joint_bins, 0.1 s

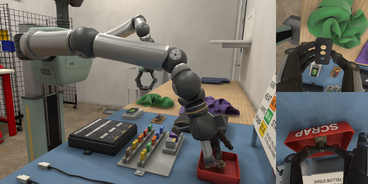R joints 96 20 -125 34 -49 19 37, 828 -347 21, 42 -3 -91, 15 99 4, 5, tips 0 -13 129, 23 94 136, 0 10 131, -23 91 138. L joints 129 39 -120 122 -71 24 -3, 444 192 117, -4 0 -100, 99 14 -4, 36, tips 0 29 145, 23 -24 146, 0 -24 146, -23 -24 146. Torso joints 675. Base. Camera 793 -901 324, -33 92 -20, 94 34 1

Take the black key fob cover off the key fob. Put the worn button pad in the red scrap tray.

128 128 128 128 128 128 128 5 128 128 128 128 128 128 128 129 129 128 127 130 128 128 128 128 128 128 128 42 128 128 128 128 128 128 128 128 128 128 128 128 128 128 128 128
